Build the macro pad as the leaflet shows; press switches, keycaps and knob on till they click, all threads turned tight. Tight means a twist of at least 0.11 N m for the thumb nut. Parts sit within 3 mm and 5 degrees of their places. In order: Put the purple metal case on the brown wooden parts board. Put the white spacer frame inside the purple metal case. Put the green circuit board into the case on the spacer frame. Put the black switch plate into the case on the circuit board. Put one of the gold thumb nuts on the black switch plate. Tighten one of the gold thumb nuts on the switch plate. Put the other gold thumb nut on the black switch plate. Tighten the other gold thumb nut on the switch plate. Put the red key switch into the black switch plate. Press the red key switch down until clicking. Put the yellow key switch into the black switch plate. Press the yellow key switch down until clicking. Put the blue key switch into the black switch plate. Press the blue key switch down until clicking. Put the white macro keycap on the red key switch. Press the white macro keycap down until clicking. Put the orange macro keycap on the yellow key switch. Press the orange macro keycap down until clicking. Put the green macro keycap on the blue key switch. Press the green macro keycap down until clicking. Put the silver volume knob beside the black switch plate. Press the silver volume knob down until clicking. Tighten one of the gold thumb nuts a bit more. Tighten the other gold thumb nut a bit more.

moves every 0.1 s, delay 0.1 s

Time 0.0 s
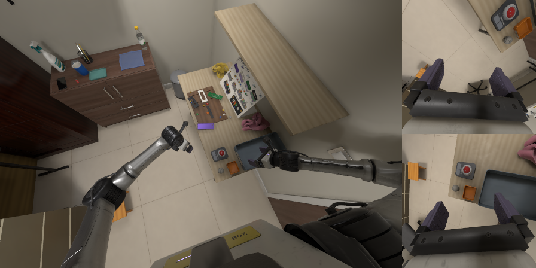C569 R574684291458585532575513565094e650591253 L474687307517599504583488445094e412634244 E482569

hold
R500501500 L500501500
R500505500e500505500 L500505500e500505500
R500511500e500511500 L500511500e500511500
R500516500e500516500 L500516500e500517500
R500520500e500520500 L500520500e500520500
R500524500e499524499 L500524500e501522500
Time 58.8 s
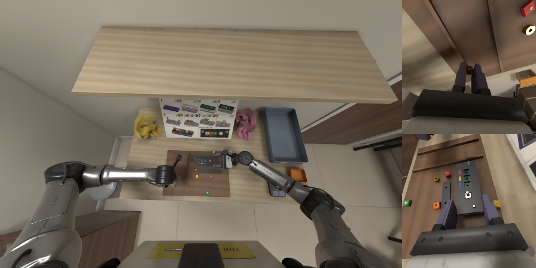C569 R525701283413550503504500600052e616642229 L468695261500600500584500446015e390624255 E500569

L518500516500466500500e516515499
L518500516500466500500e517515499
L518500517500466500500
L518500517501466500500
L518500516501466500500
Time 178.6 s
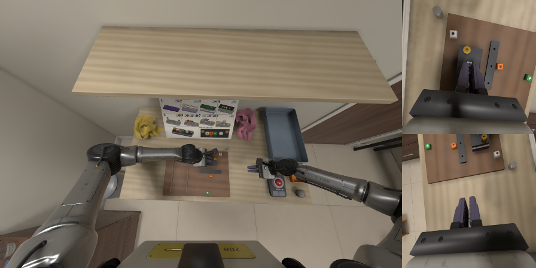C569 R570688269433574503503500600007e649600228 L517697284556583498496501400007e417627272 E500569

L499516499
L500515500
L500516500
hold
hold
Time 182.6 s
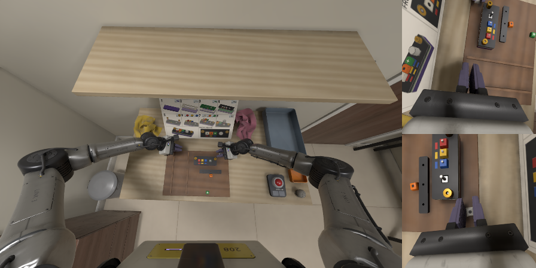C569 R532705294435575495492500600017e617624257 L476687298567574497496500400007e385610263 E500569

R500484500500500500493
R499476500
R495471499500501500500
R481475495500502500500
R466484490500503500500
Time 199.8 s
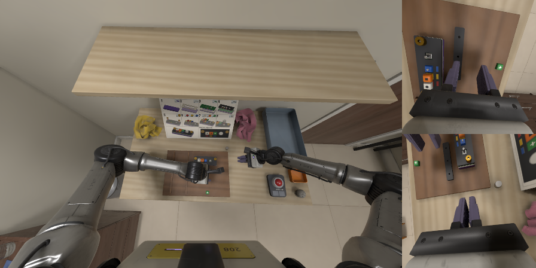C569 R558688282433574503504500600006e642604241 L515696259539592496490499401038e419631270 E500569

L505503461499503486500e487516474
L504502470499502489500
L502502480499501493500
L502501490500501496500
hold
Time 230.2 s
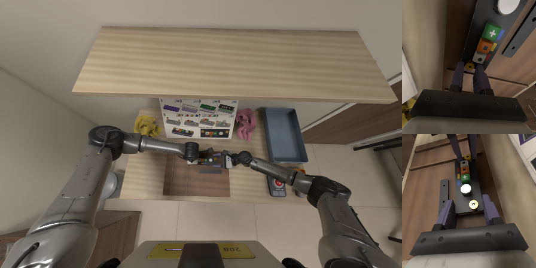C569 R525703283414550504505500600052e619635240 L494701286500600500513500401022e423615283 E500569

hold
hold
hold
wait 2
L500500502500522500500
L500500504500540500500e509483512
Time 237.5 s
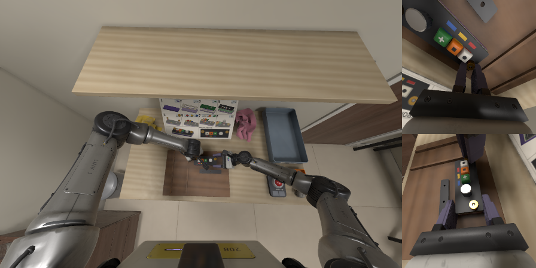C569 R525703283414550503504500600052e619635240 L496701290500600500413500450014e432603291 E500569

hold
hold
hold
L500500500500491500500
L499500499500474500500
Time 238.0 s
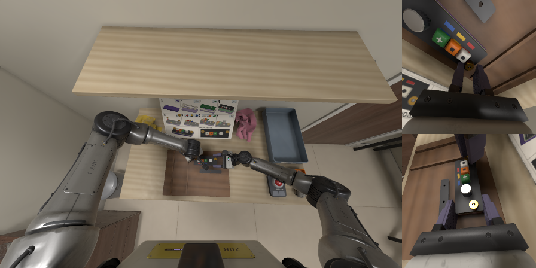C569 R525703283414550504504500600052e619635240 L496701290500600500414500449022e432603291 E500569

L497500497500461500500e489510494
L497500496500457500500
L498500496500458500500
L498500496500458500500
L499500496500458500500
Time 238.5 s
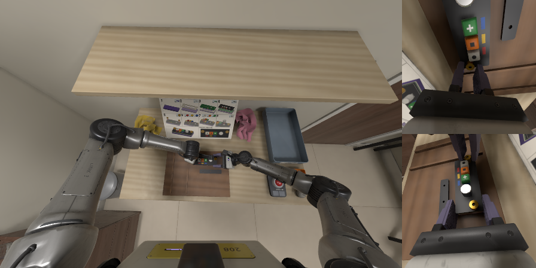C569 R525703283414550504504500600052e619635240 L494701288500600500468500405022e427609288 E500569

L500500495500458500500
L500500496500467500478
L500501498500483500500
hold
hold
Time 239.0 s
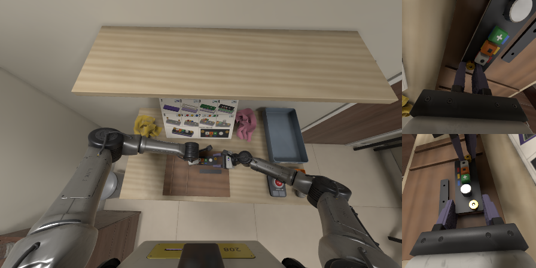C569 R525703283414550504505500600052e619635240 L494701286500600500522500402016e422616283 E500569

hold
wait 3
L500500503500522500500e506489508
L500500505500540500500
L500500503500531500500
L500500501500512500500
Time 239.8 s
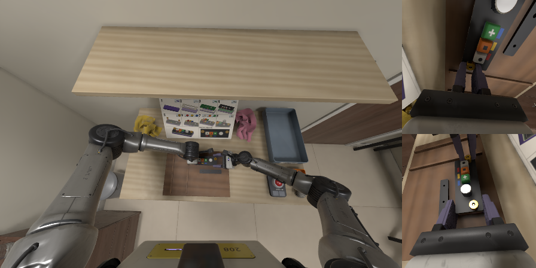C569 R525703283414550504505500600052e619635240 L494701288500600500493500400015e425612285 E500569

hold
hold
L501500502500522500500
L501500503500540500500
L501500502500531500500
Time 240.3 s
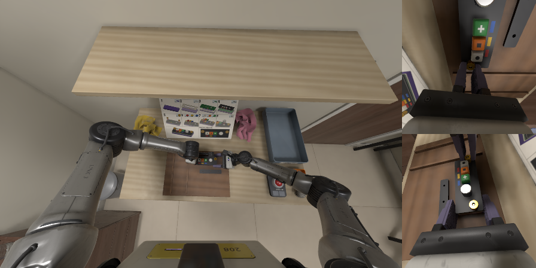C569 R525703283414550504505500600052e619635240 L494701288500600500471500404014e426610287 E500569

L500500500500512500500
hold
hold
L501500500500514500500
L502500501500527500500e510489507
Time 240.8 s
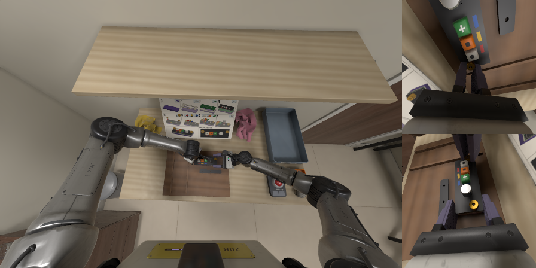C569 R525703283414550504505500600052e619635240 L495701289500600500446500416014e428608288 E500569

L502500501500533500500
L502500501500531500500
L501500500499520500500
hold
hold
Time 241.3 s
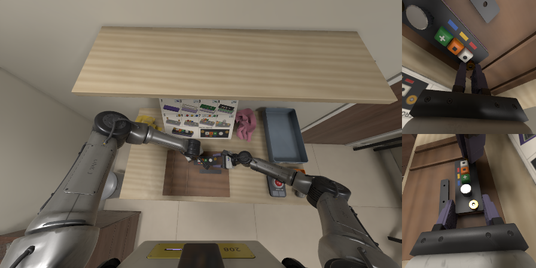C569 R525703283414550504504500600052e619635240 L496701290500600500414500449015e432603291 E500569

hold
R500500500500500500510 L499500498500501500510
L499500498500501500508
hold
hold
hold
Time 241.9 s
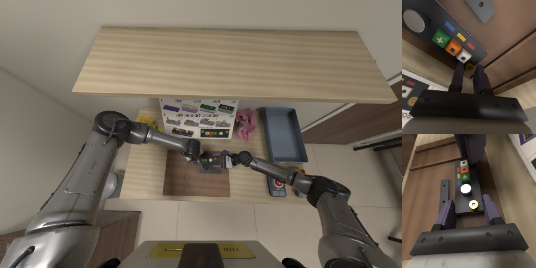C569 R525703283414550504504500600058e619635240 L496701290500600500413500451025e432603291 E500569

hold
R500495499 L500497500
R500488499 L500492500
R501480501501499499500 L501488501
R500472501502497498500e513477517 L501486501
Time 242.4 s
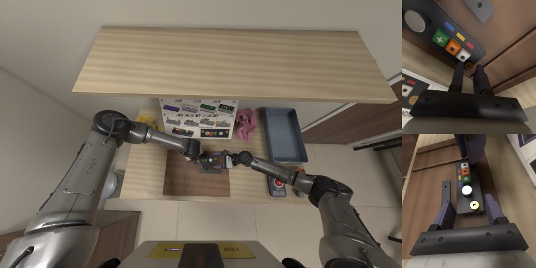C569 R525701283414550504504500600062e620634241 L496700290500600500413500451023e432602292 E500569

R500474501503494495500 L500489500499498499540
R500482501505490492500 L500495499497495496500
R500491501507487490460 L500499498495491491500
R499498501507486489500 L501500496492487486500
R499502501508485488500 L502499495489483482500
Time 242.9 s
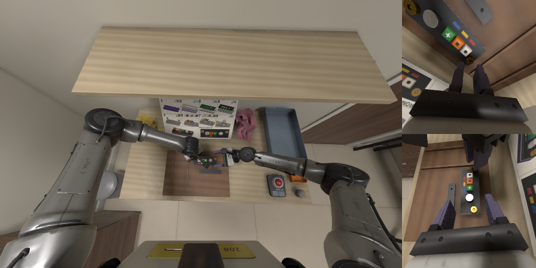C569 R526691284420560497490492599062e624621252 L496695289507600496417504444024e427600291 E500569

R500504501509483486500 L502497494487480479500
R501505502511480484500 L503497494486478477500
R501505503513477482500 L503497494486477476500
R502506504513475480500 L503496495486476476500
R502506504513475479500 L503495495486477476500
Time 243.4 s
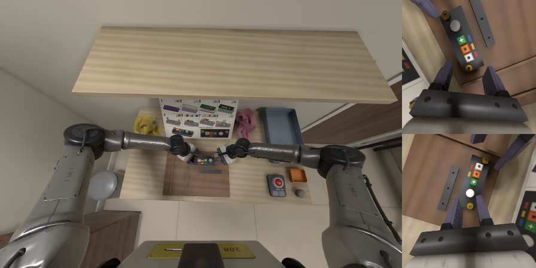C569 R526693285443581486454482587026e618613266 L498694286548586484447513416063e409609281 E500569

R502506505514475479500 L502496497487479478500
R503505505514475479500 L501497497489481481500
R503504505513477481500 L501498498490484483500
R502503505511479483500 L501500498491486485500
R501503504509484486500e476492516 L500507499494490489500
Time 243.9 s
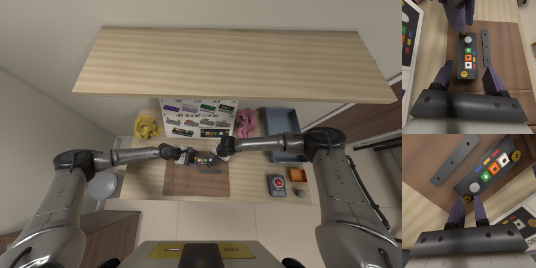C569 R527695287483598492416490553022e604608279 L498692285581558491486505401063e396623263 E500569

R501502503506489490500 L500515499497495495500
R501501502504493494500 L501519500
L502517500
L500515499
L500513500
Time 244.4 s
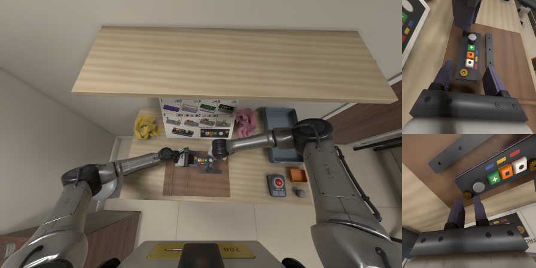C569 R528696289500600501406500535022e596605284 L499699285587550496496499400063e398633252 E500569

L500510500500500500460
L500505500500500500460
L500501500500500500460
L500500501500500500460
L500500500500500500460
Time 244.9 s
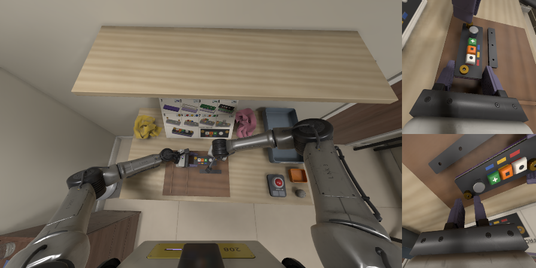C569 R527696289500600500406500535022e596605284 L498703284587550496495500400052e400636250 E500569

L500500500501500500460
L500500500501500500490
L500500500500500500490
L500500501500500500490
hold
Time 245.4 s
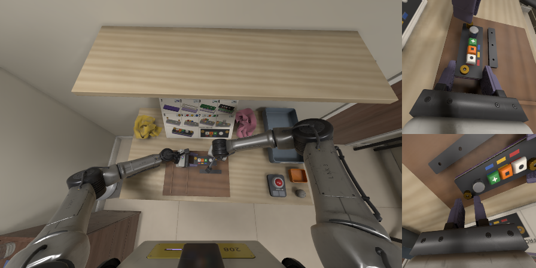C569 R528696289500600500406500535022e596605284 L498703284587550496495499400052e400636250 E500569

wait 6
R499500501
hold
hold
hold
R501503500
R501506501
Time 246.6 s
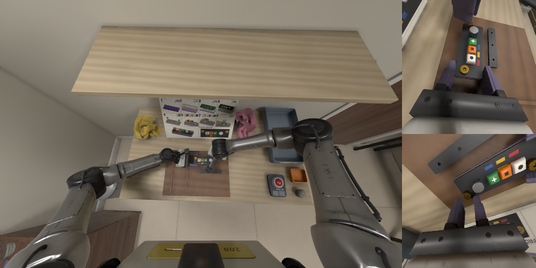C569 R527696289500600500406500535022e596605284 L498703285587550496495499400052e400636251 E500569

R501508501
R500508501
R501508500 L500500500
R501507500
hold
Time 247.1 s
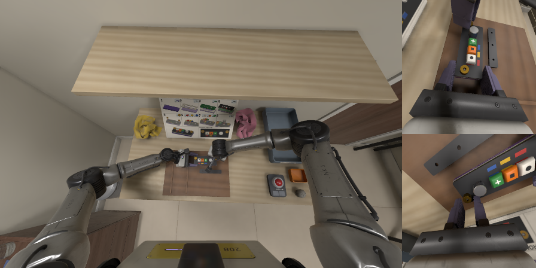C569 R528700289500600500406500535022e595607284 L498703285587550496495499400052e400636251 E500569

R500501501
R500500501500500500478
hold
hold
hold
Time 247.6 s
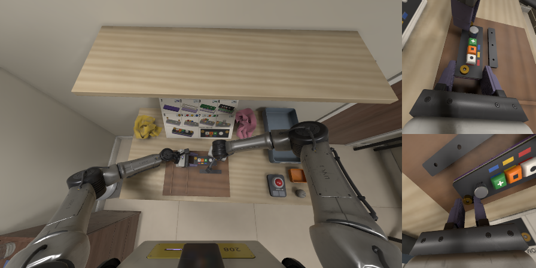C569 R528701289500600500406500535022e595608283 L498703284587550496495499400052e400636250 E500569

R500500500
hold
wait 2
R502500499500521500500
R504500498500540500500
R503500498500531500500
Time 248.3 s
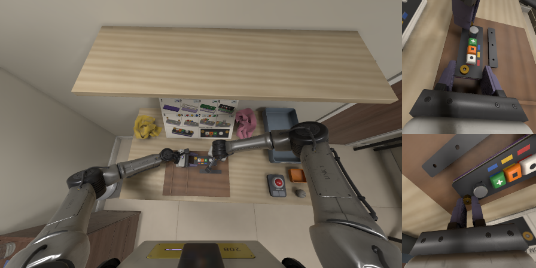C569 R528701289500600500411500545014e596609282 L498703284587550496495499400052e400636250 E500569

R501500499500512500500
hold
hold
R501500498500522500500
R502500497500541500500
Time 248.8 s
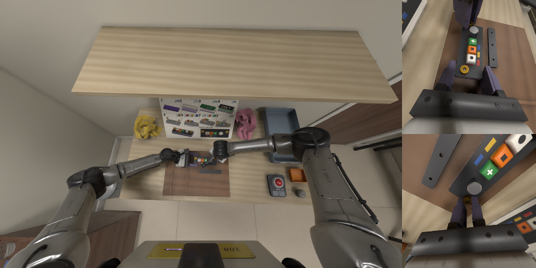C569 R529701288500600500426500568014e598612280 L498703285587550496495500400052e400636250 E500569

R501500497500532500500
hold
hold
hold
R500500498500520500500
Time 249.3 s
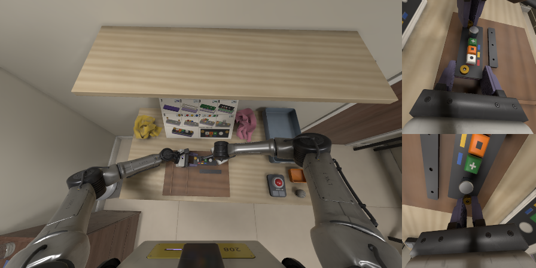C569 R530701287500600500458500591014e600616276 L498703285587550496495499400052e400636250 E500569

R500500496500539500500e506511489
R500500495500547501500e506514486
R499500496500548501500e505515485
R498500496500549500500
R497500497500545500500
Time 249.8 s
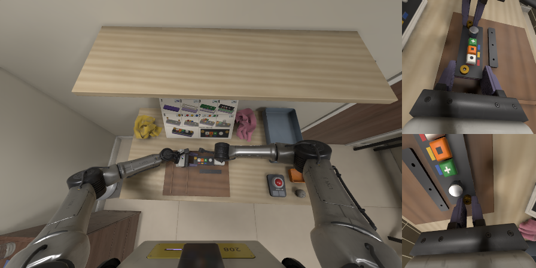C569 R530701285500600500518500598014e603621271 L498703285587550496495499400052e400636250 E500569

R498500498500529500500
hold
hold
R501500500500501500500
hold
R501500500500501500510 L501500499500500500510
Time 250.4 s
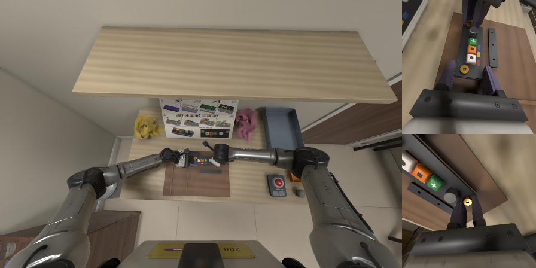C569 R529701284500600500557500582015e603626267 L498703285587550496496500400052e400636250 E500569

R501500500500500500507
hold
L500500500
hold
R500500500
R499499500 L500499500
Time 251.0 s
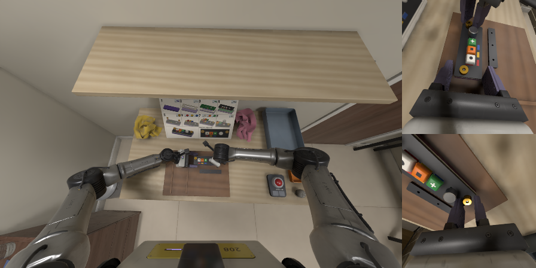C569 R530701284500600500557500582022e604626267 L499703284587550496496500400062e400636250 E500569

R499495500 L500492500
R500490500 L500484500
R500487501 L498475501500500501500
R500487500500500501538 L494470501500500503497
R501488500501499502500 L483470502501500508500e478457527
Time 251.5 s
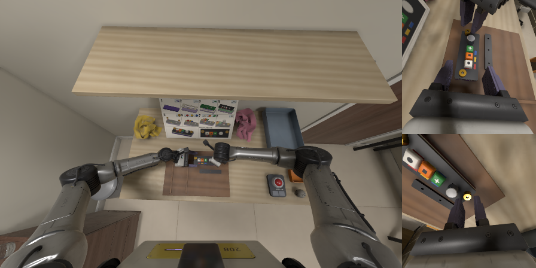C569 R529697284500600500557500582022e604625267 L498695284586551496496500400062e396632253 E500569

R503488500502497505500 L472473502501500512500e478443534
R508489501503493510500 L465477502500500515500e483436535
R513490500505488515500 L464482502500500516500e487440528
R518490499506484519500 L471488501500500513500e489461513
R519487497507482522500 L480493500500500510500e489483499
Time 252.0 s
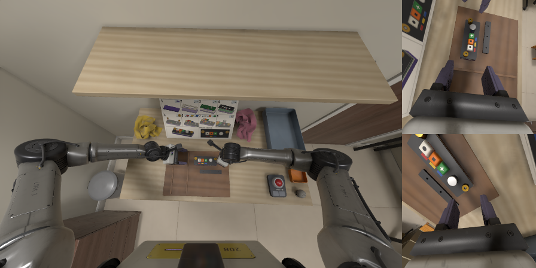C569 R533691284482598505545504589050e615620264 L482683286572569498496500400059e387604269 E500569

R520485497508481524500 L489497499
R520485497508481524500
R518487499507484522500
R514489500506487518500
R510492500504490513500e512482496
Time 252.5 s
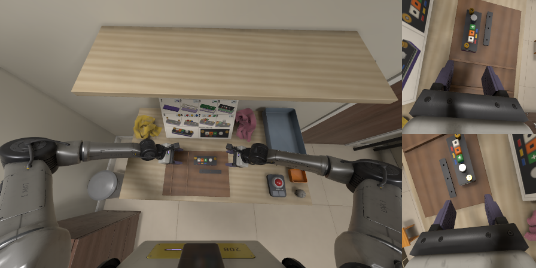C569 R544684283443582505513503599060e634608251 L478681286567574498496500400059e384599268 E500569

R507494499503493509500
R504497500502496505500
L500500500
R499500499
hold
